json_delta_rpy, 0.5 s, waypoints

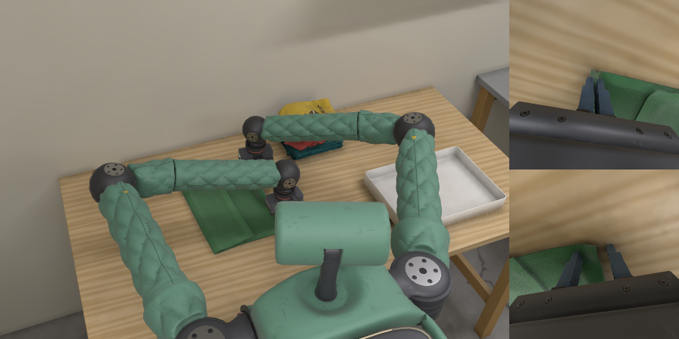R 858 -150 16, 0 0 -100, -9 -100 0, 41. L 614 -155 30, 0 0 -100, -4 100 0, 4. Base. Camera -486 340 1389, 69 -25 -68, -35 -94 -1

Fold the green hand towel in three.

{"right": {"position": {"x": 0.6, "y": 2.2, "z": -4.0}, "rotation": {"roll": 0.1, "pitch": 0.1, "yaw": -0.5}, "grip": 0.01}, "left": {"position": {"x": 0.4, "y": 0.0, "z": -0.3}, "rotation": {"roll": 0.1, "pitch": 0.0, "yaw": 0.0}, "grip": 0.00}}
